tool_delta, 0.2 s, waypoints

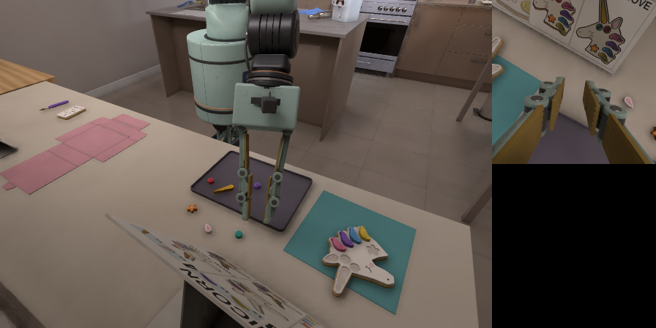R 22 405 364, -9 85 -52, -98 1 20, 31. Camera 486, 0 62 78, 100 0 0

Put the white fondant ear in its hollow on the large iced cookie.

R502521503487501517500
